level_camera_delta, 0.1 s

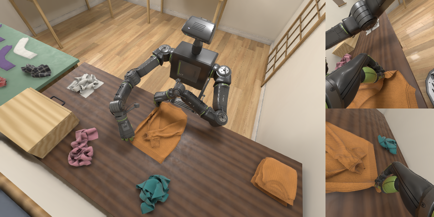R -150 839 354, 1 100 -1, 44 -1 -90, 0, tips 16 40 125, 21 50 125, 8 50 125, -13 47 122, -27 49 110. L 15 827 610, -7 100 2, 97 7 -24, 0, tips 16 -42 125, 23 -54 127, 5 -50 126, -13 -47 122, -28 -49 109. Base. Camera 886, 4 83 56, 100 -5 0

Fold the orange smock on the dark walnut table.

R508491492498500500500t505543475i497475487m497488493r500500500l500500500 L500500500t505456474i496528487m500513493r500500500l500499500 B500500500
